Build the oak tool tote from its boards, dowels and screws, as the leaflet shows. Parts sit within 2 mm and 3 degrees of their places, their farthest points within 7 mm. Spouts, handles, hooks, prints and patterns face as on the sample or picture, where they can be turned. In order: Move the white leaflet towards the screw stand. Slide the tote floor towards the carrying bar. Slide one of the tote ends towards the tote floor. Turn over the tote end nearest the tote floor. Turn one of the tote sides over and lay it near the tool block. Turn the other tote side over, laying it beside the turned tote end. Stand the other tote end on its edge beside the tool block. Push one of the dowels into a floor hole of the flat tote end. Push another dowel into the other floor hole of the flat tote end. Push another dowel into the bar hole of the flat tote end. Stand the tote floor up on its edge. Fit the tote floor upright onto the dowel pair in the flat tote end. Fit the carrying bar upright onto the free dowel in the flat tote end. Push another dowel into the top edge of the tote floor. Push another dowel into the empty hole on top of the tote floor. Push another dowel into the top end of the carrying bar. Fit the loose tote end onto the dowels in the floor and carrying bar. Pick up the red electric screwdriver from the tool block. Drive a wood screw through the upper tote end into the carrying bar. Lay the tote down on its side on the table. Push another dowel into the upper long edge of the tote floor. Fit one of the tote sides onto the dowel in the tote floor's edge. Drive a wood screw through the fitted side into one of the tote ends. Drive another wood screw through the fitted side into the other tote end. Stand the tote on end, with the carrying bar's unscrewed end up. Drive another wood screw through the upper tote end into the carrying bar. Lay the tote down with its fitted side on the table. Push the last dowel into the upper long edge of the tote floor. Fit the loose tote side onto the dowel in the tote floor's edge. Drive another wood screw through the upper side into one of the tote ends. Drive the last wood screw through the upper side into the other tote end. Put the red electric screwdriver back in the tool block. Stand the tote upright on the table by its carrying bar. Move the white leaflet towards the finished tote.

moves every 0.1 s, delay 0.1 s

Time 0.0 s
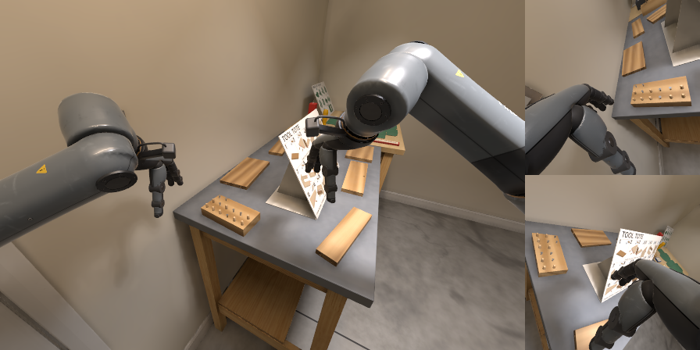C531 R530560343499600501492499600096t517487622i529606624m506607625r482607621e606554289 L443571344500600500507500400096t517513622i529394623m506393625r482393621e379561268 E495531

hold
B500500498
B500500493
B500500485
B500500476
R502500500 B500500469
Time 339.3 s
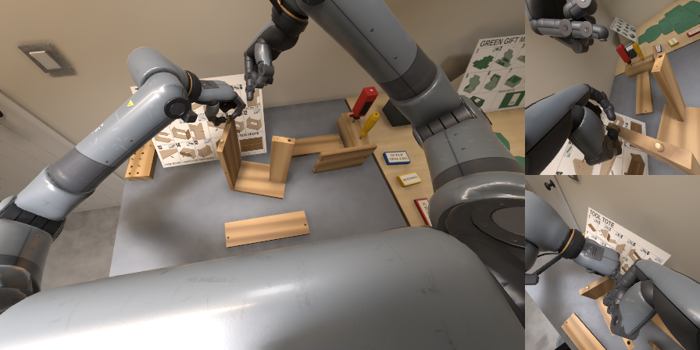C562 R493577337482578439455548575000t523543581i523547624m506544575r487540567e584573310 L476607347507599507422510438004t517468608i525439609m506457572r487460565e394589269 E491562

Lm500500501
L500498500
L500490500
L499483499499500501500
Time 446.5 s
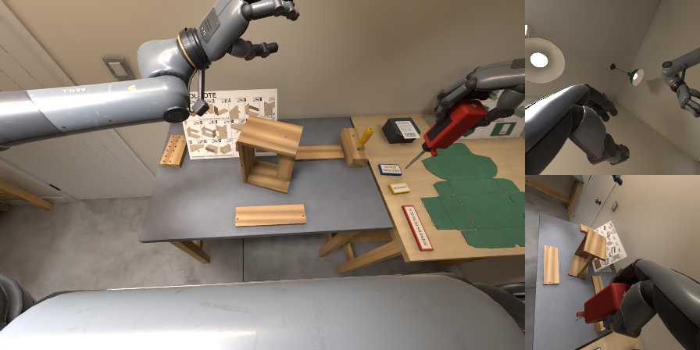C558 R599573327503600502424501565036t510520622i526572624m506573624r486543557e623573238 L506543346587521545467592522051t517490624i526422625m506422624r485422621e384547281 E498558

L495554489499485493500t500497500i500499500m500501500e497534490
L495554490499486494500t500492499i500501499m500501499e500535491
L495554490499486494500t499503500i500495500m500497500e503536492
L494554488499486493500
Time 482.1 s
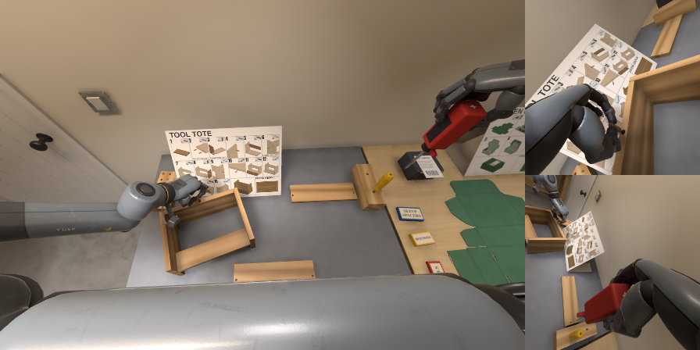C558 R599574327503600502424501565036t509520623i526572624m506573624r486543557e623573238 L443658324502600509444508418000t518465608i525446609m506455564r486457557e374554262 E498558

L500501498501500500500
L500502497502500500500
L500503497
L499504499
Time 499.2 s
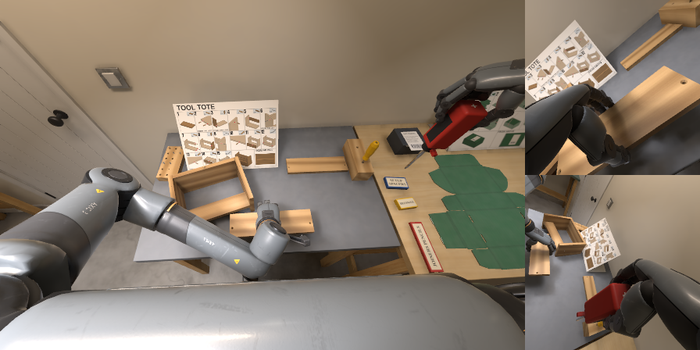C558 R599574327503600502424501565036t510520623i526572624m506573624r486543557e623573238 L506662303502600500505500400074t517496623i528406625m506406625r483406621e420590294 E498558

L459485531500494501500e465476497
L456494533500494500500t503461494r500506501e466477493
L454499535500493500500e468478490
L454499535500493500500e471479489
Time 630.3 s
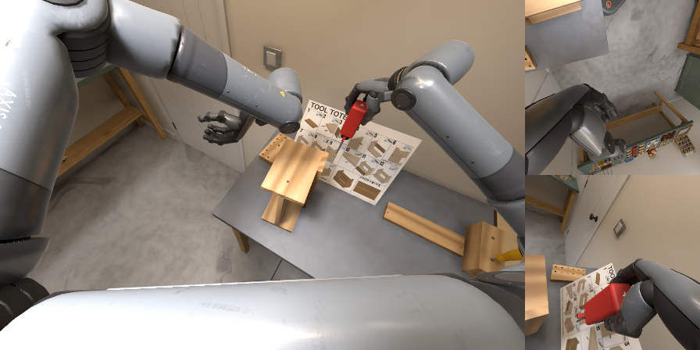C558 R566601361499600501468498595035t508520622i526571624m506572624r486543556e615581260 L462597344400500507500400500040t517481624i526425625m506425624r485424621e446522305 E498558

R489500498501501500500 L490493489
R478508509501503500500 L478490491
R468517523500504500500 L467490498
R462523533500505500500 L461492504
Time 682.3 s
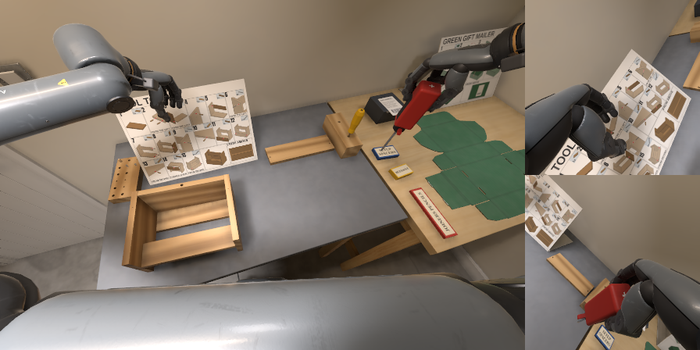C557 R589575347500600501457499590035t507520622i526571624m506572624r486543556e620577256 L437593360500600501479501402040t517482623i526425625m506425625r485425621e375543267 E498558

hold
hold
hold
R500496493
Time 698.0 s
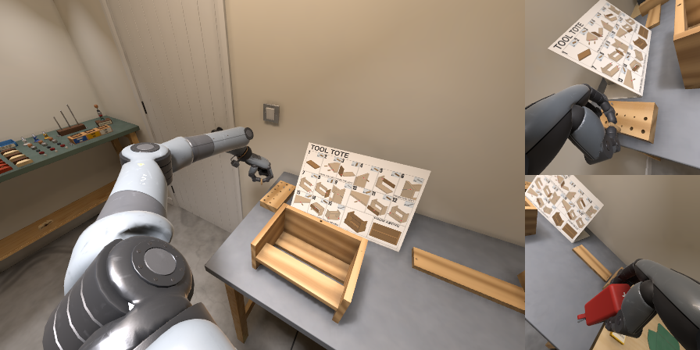C536 R645584242500600500536500593035t506520622i526571624m506571624r486543556e598584154 L500633416505600501401505484000t517465607i525446609m506456565r487458557e436561339 E544536

L516466479
L518466478t502497499i500505497m500499499r500499500
Rt511541486 L519469477t502496499i499506496
L521474474500499500500t502495499i499507496
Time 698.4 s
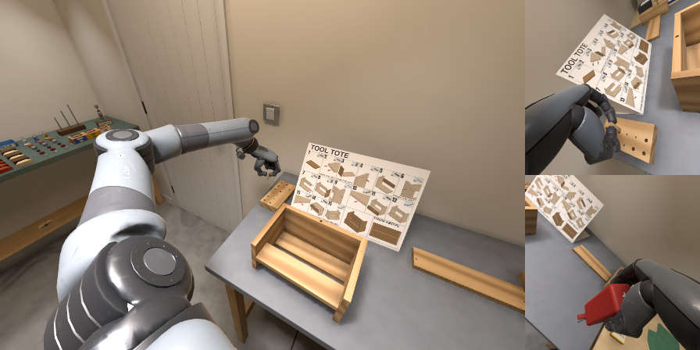C536 R645584242500600500536500593035t506520622i526571624m506571624r486543556e598584155 L506619408504600501401505484000t517465607i525446609m506456564r487458557e429553336 E544536

L523480471t502494498r500500499
L525487468t502493497i499508495
L526493467499500499500t502492497
L527498466
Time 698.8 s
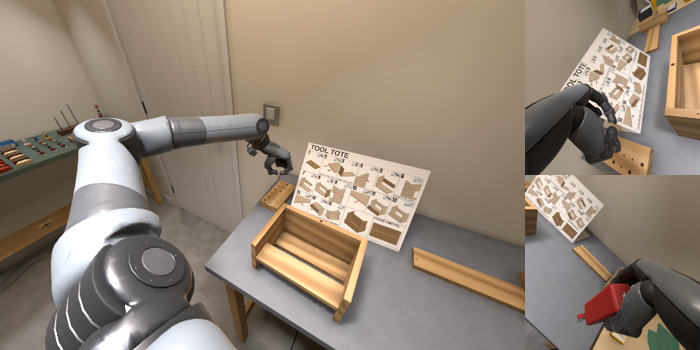C536 R645584242500600500536500593035t507520622i526571624m506571624r486543556e598584155 L516610395504600502402504483000t517465607i525447609m506455564r486458556e426547333 E544536

L527500467500499500500
L527502466t502495498i500506496r500499500
L527503466t502497499i500504497e503500502
L526506467e506501504
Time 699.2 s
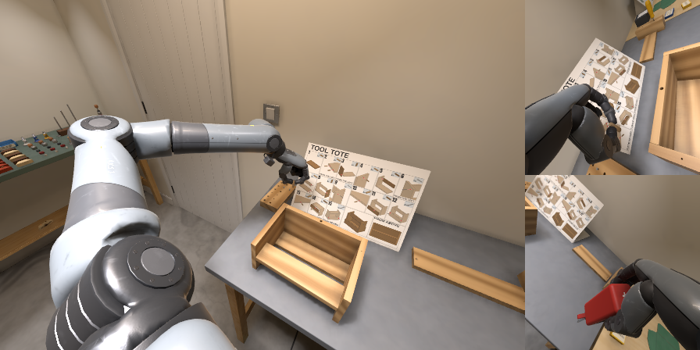C536 R645584242500600500536500593035t507520622i526571624m506571624r486543556e598584155 L528610380504600501402504482000t517465607i525446609m506455564r486457556e426546333 E544536

L526510468500499499500
L525515468
L524518469
L521517473
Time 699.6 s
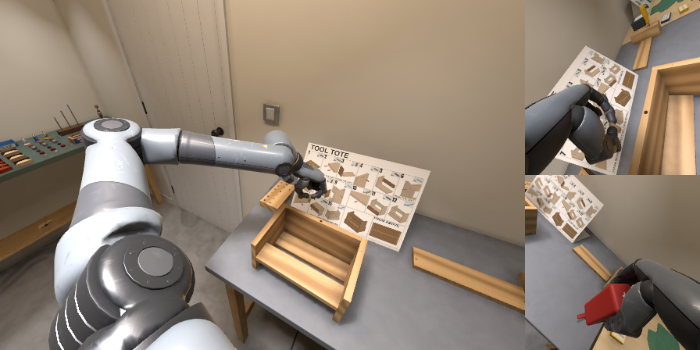C536 R645584242500600500536500593035t507520622i526571624m506571624r486543556e598584155 L539614366505600501402505481000t518465607i525446609m506455564r486457556e429548335 E544536

L516514479
L509508488
hold
hold
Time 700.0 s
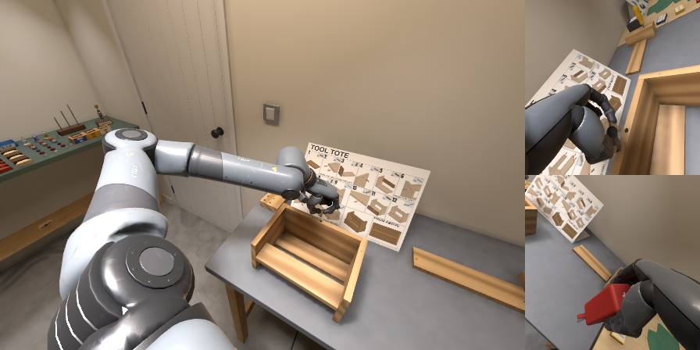C536 R645584242500600500536500593035t507520622i526571624m506571624r486543556e598584155 L546619357505600501402505481000t518465607i525446609m506455564r486457556e432554338 E544536

hold
hold
hold
L499500500
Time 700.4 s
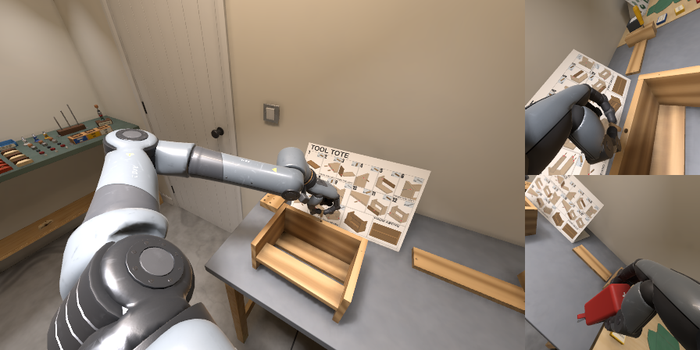C536 R645584242500600500536500593035t507520622i526571624m506571624r486543556e598584155 L546620357505600501402505481000t518465607i525446609m506455564r486457556e433554338 E544536

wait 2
L499503497501499500500
L499505494502499500500
L499506495
L500504498
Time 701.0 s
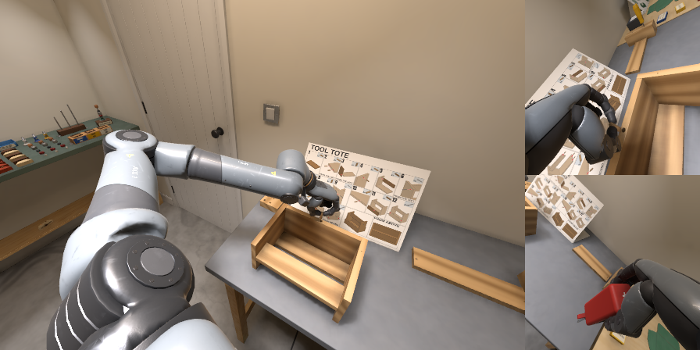C536 R645584242500600500536500593035t507520622i526571624m506571624r486543556e598584155 L545621356505600503402505480000t518465607i525446609m506455564r486457556e432555337 E544536

L501504500
L501503501
L501503501
L501503501
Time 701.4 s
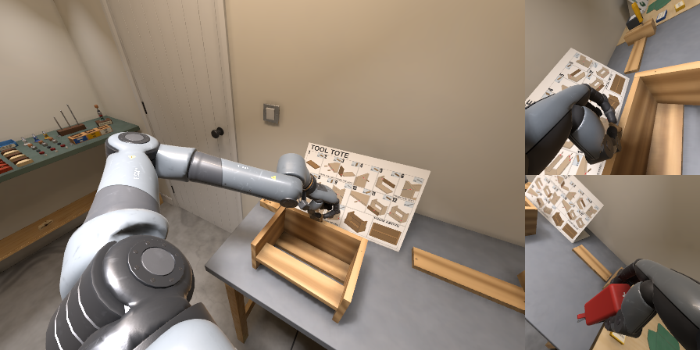C536 R645584242500600500536500593035t507520622i526571624m506571624r486543556e598584155 L546623356505600503402506480000t518465607i525446609m506455564r486457556e433556338 E544536

L500503501
L499503500
hold
L499502499i500505497
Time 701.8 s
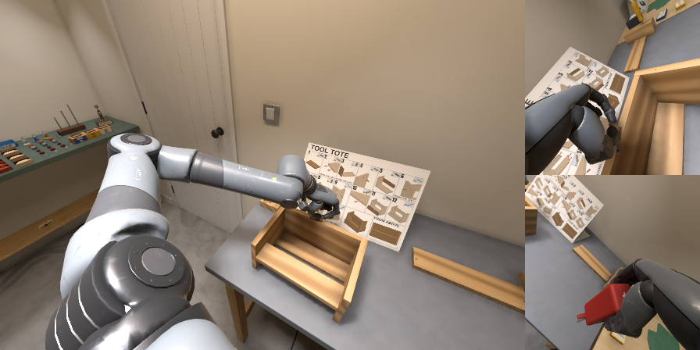C536 R645584242500600500536500593035t507520622i526571624m506571624r486543556e598584155 L546624356505600503402506480000t518465607i525446608m506455564r486457556e433557338 E544536

Lt501495498i500506497
Lt501494498i500507496
Lt501495498i500506497
Lt501499500i500502499
Lt500501500i500499500
Lt500502500
L499500500t500502500i500498500
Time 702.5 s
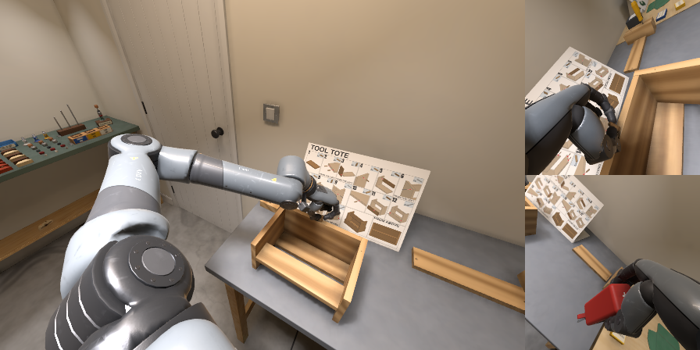C536 R645584242500600500536500593035t507520622i526571624m506571624r486543556e598584155 L546624356505600503402506480000t518466607i525445609m506455564r486457556e433557338 E544536

Lt500503500i500498500
Li500497500
Lt500501500
Li500497500m500501503r500501502
Lm500501506r500501505
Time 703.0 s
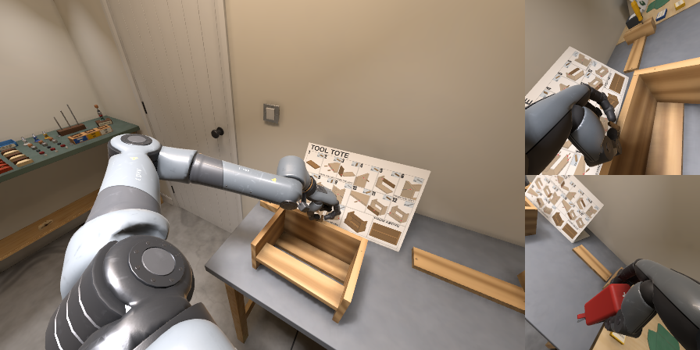C536 R645584242500600500536500593035t507520622i526571624m506571624r486543556e598584155 L546624356505600503402506480004t517468607i525441609m506455564r486457556e433557338 E544536

Li500498500m500501507r500501505
Lm500500506r500501505
Lm500500505r500501505
Lr500501504
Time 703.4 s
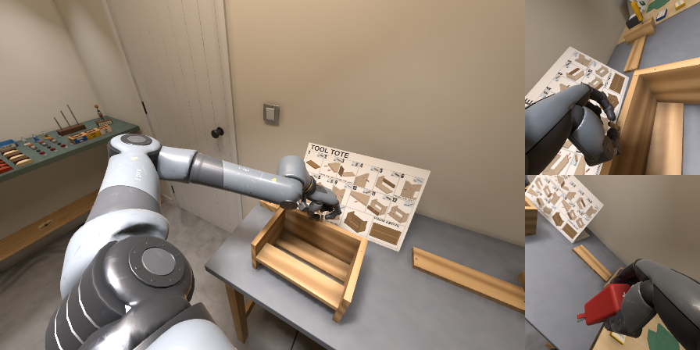C536 R645584242500600500536500593035t507520622i526571624m506571624r486543556e598584155 L546624356505600503402506480004t517468607i525439609m506456572r487459563e433557338 E544536

Lm500500502r500501503
hold
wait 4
L499489499
L497480499500501501500
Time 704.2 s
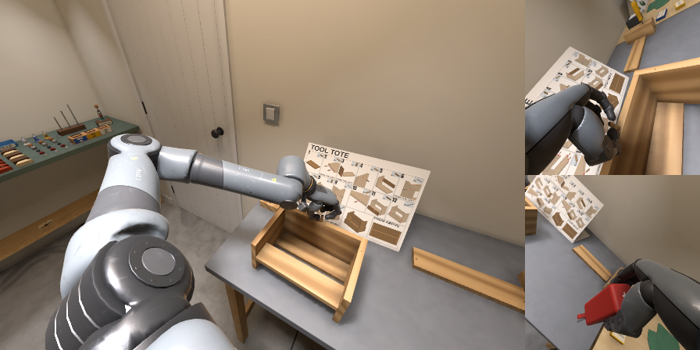C536 R645584242500600500536500593035t507520622i526571624m506571624r486543556e598584155 L546624356505600503402506480004t517468607i525439609m506456575r487460566e433557338 E544536

L491483500499501503500
L486493499497500505500
L489501499
L495506501
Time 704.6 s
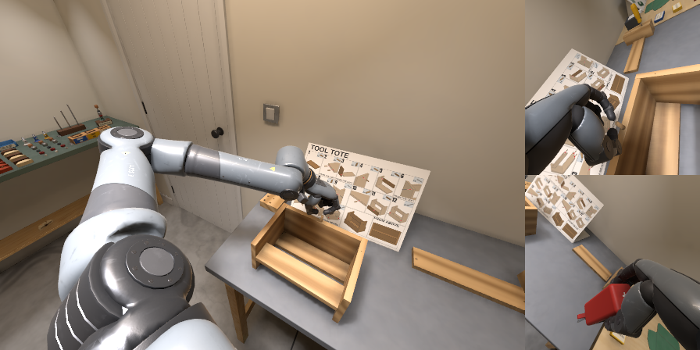C536 R645584242500600500536500593035t507520622i526571624m506571624r486543556e598584155 L543618356501600501402501481004t517468607i525439609m506456575r487460566e431552337 E544536

L499509501
L500508500
L500505499
Li500499501
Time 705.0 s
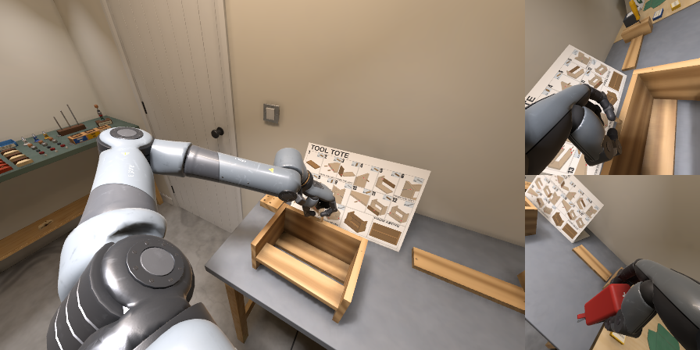C536 R645584242500600500536500593035t507520622i526571624m506571624r486543556e598584155 L542621356501600500402501481004t517468607i525440608m506456575r487460566e431553337 E544536

Lt500500501
Li500498502
L499503500
L499507500
L499511500i500498503
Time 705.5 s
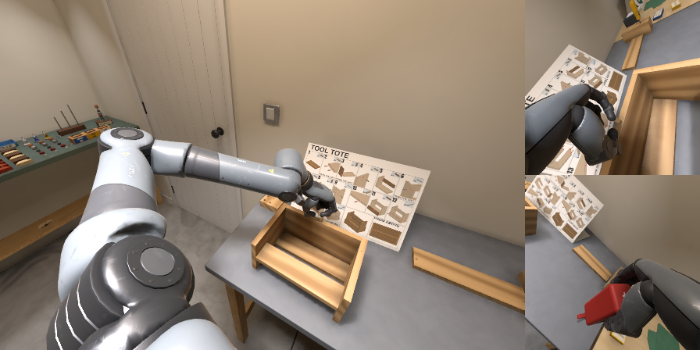C536 R645584242500600500536500593035t507520622i526571624m506571624r486543556e598584155 L542621356501600500402501481004t517468608i525440608m506456575r487460566e431553337 E544536

L499514500i500497503
L499517500
L499519500
L498521500i500494505
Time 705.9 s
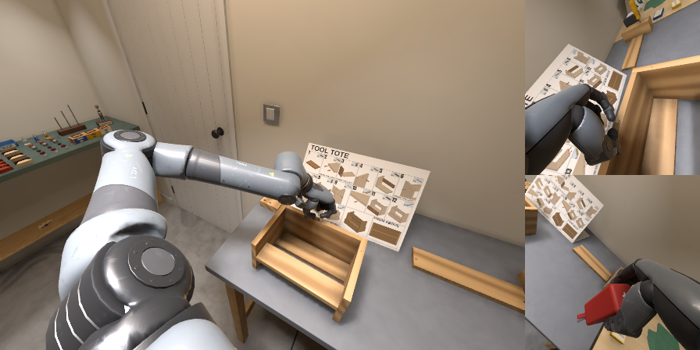C536 R645584242500600500536500593035t507520622i526571624m506571624r486543556e598585155 L543623357502600501402502481003t517468608i525442606m506456575r487460566e432555338 E544536

L497523500i501493507
L497524500i501491508
L497523500i501490509
Li501488510
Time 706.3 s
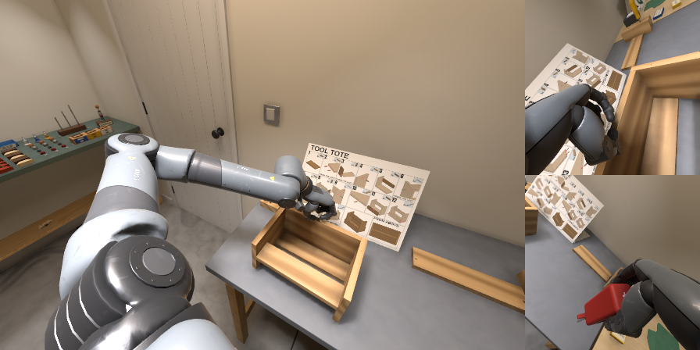C536 R645584242500600500536500593035t507520622i526571624m506571624r486543556e599585156 L543626357503600501402503481002t517468608i525444604m506456575r487460566e433557339 E544536

Li501487511
Li501486512
L496519500i501484512
L495511500i501483512
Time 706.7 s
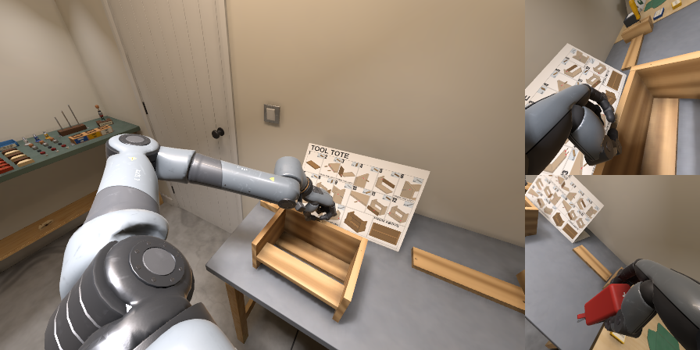C536 R645584242500600500536500593035t507520622i526571624m506571624r486543556e599585156 L544626357504600501402504481002t517468608i525444605m506456575r487460566e433557339 E544536

L495503500i501483511
L497494500i501484509
Rt509541486 L499487500
L501481500
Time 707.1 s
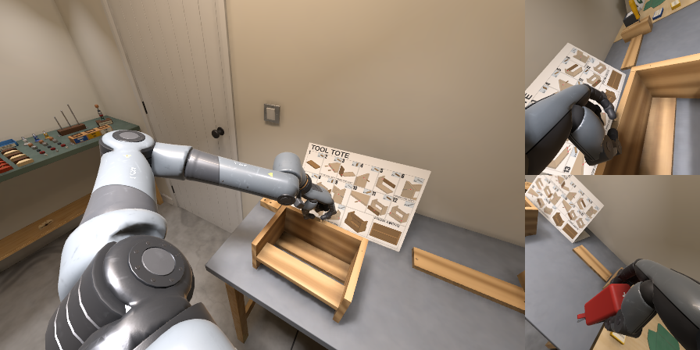C536 R645584242500600500536500593035t507520622i526571624m506571624r486543556e599584155 L542623356501600500402501481008t517468608i526431615m506456575r487460566e431554337 E544536

L501479499i500506496
L499486499i499511494
Li499510494
hold
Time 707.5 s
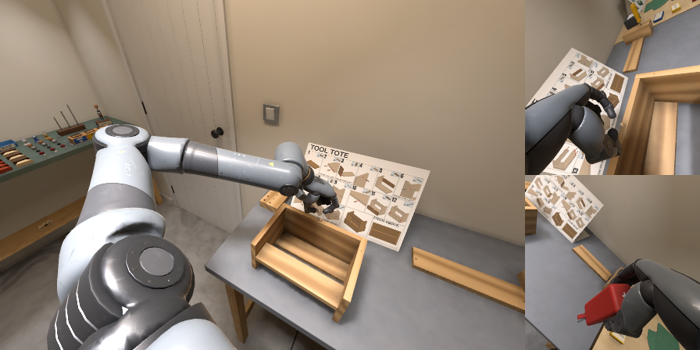C536 R645584242500600500536500593035t507520622i526571624m506571624r486543556e598584155 L541617356500600500402500481006t517468608i526435612m506456575r487460566e430551337 E544536

Li500502498
Li500501499
hold
B500500497
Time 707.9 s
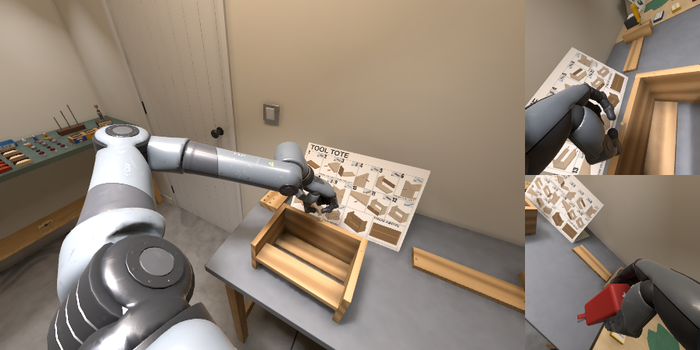C536 R645584242500600500536500593035t507520622i526571624m506571624r486543556e598584155 L541617356500600500402500481004t517468608i525438609m506456575r487460566e430551336 E544536

B500500489
B500500475
R500499499 L501500499 B500500460
R501499497 B500500448
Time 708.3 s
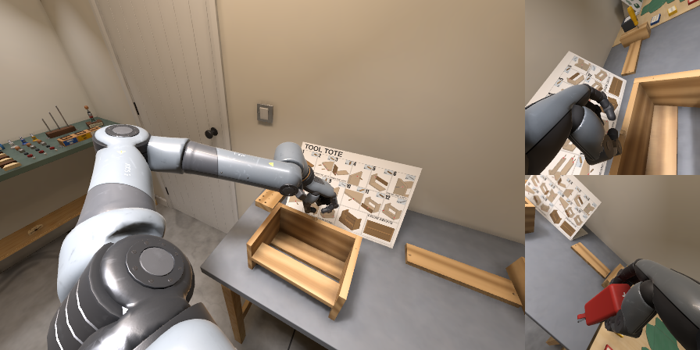C536 R645584242500600500536500593035t507520622i526571624m506571624r486543556e600584156 L542617356500600500402501481004t517468608i525439609m506456575r487460566e429551335 E544536

L502499498 B500500440
B500500433
R499499499 B500500427
B500500423
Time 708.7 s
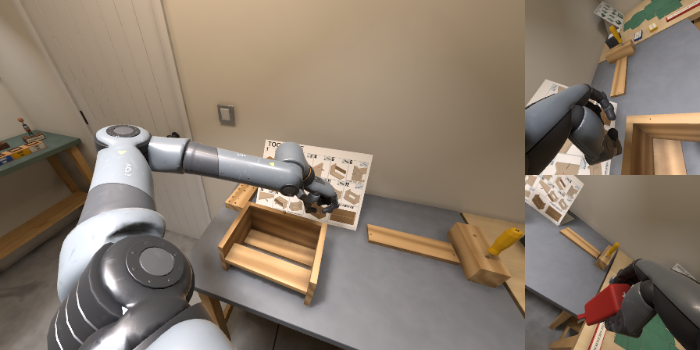C536 R645584242499600500536500593035t507520622i526571624m506571624r486543556e600584158 L542617356500600500402500481004t517468608i525439609m506456575r487460566e427551335 E544536

L500500499 B500500422
R500499499 B500500423
B500500426
B500500432
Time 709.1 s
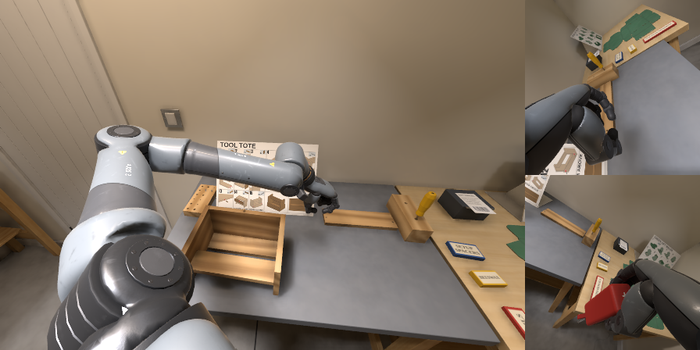C536 R645584241499600500535500593035t507520622i526571624m506571624r486543556e600585157 L542617356500600500402500481004t517468608i525439609m506456575r487460566e427552335 E544536

B500500440
R498498501 L498500501 B500500451
B500500462
L498500501 B500500474
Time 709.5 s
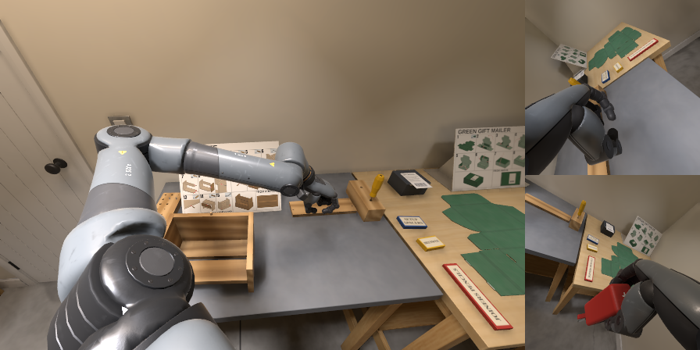C536 R645584242499600500536500593035t507520622i526571624m506571624r486543556e599585156 L542617356500600501402500481004t517468608i525439609m506456575r487460566e429552336 E544536

B500500486
R499498502 L497500501
hold
hold
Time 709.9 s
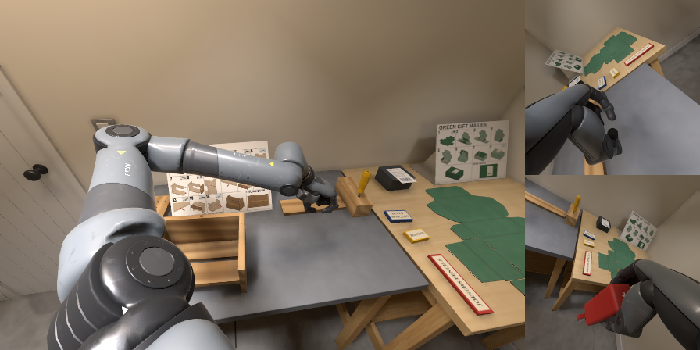C536 R645584242499600500535500593035t507520622i526571624m506571624r486543556e598585155 L541617356500600501402500481004t517468608i525439609m506456575r487460566e430551337 E544536

R499499500
hold
hold
hold
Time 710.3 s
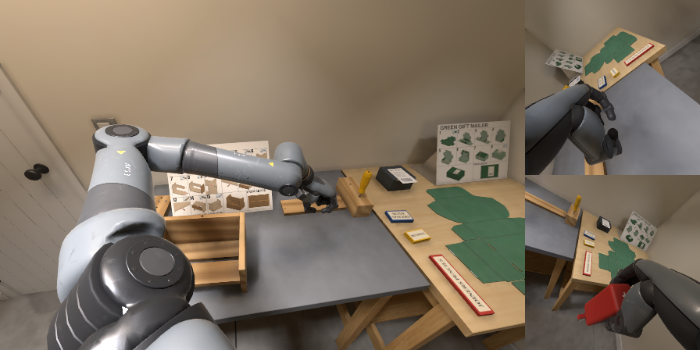C536 R645584242500600500536500593035t507520622i526571624m506571624r486543556e598584155 L541617356500600500402500481004t517468608i525439609m506456575r487460566e430551336 E544536

hold
Li500500501
Lt500504505i500495507m500500506r500500502
Lt499517513i501480515m500496522r500502515
Lt499530515i503465514m500473542r500490540
Lt500534509i503465506m500450541r497450551
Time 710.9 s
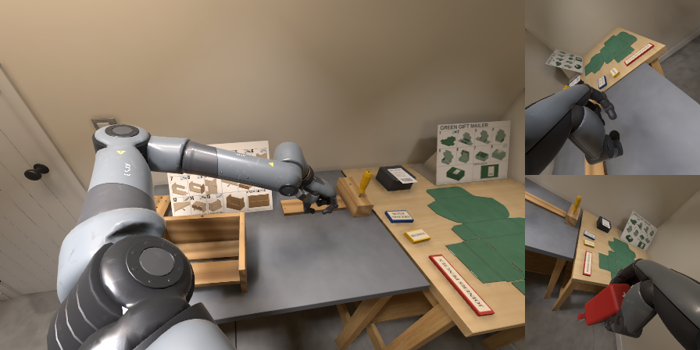C536 R645584242500600500536500593035t507520622i526571624m506571624r486543556e598584155 L541617356500600500402500481014t517474614i526430618m506457584r487461571e430551336 E544536

Lt501526501i502480499m500443524r495434536
Lt501514498i501491498m500469507r496448511
Lt500508498m500483499
Lt500504499m500493499r499492498
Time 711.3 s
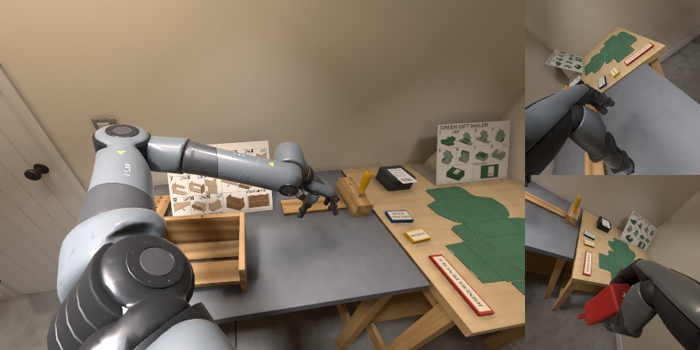C536 R645584242500600500536500593035t507520622i526571624m506571624r486543556e598584155 L541617356500600500402500481094t517509623i529398625m506400625r483401623e430551336 E544536

Lt500498501i500501500m500499499r500499499
L500500504500497500500t500499500i500499500m500499500r500499500
L502500510500492500500
L503500515500487500500t500501500
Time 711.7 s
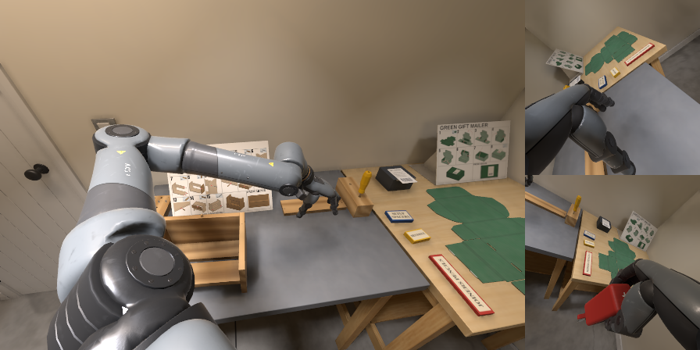C536 R645584242500600500536500593035t507520622i526571624m506571624r486543556e598584155 L541617357500600501402500479096t517511622i529398625m506395624r482395621e430551336 E544536

L505500519500484500500
Rt511541486 L505500522500482500500
L505499522500482499500
L505499522500482500500
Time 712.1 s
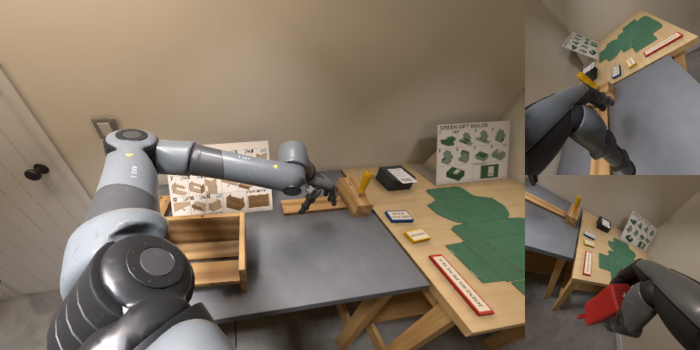C536 R645584242500600500536500593035t507520622i526571624m506571624r486543556e598584155 L544617364500600500409500458096t517512622i529396624m506394625r482394621e433555338 E544536

L505500521500482500500
L506500521501482500500
L506500522501482500500
L506499522500482500500
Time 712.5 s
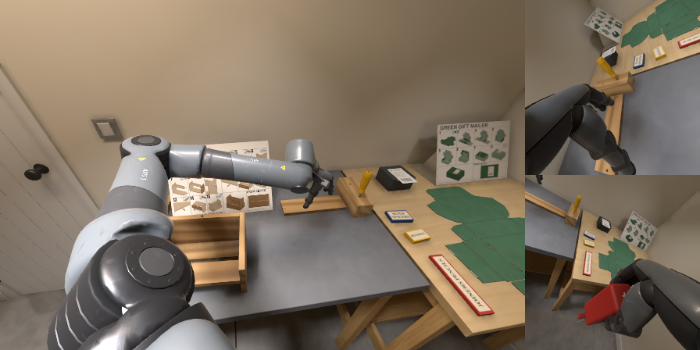C536 R645584242500600500536500593035t507520622i526571624m506571624r486543556e598584155 L546617374500600500424500435096t517512622i529396624m506394625r482394621e438559340 E544536

L505499521500482500500
L505500521501482500500
L505500521501482500500
L505501521500481500500
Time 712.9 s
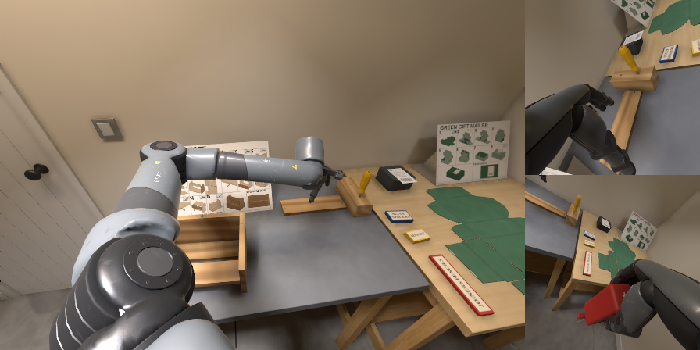C536 R645584242500600500536500593035t507520622i526571624m506571624r486543556e598584155 L549617383500600500444500417096t517512622i529396624m506394625r482394621e446563342 E544536

L505502521500482500500e522505504
L506508522501482500500e524507503
L506516522501482500500e524511501
L505528521500482500500
